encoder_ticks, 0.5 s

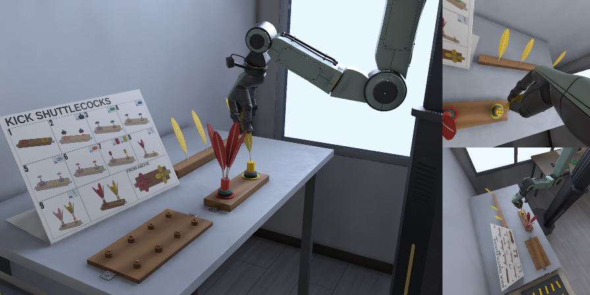R joints -43 -2 119 -15 -104 42, 378 249 1003, -31 1 -95, 95 -8 -31, 0, tips 20 46 149, 33 60 150, 2 61 150, -13 52 67. Torso joints 832. Base. Camera -632 945 1344, 81 -49 -31, -52 -85 1
1555,2026,3399,1879,864,2531,0,20,46,149,33,60,150,2,61,150,-13,52,67,832,0,0,2048

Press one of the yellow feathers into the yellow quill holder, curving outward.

1558,2028,3395,1892,876,2484,0,23,78,135,27,46,143,7,47,142,-13,52,67,832,0,0,2048
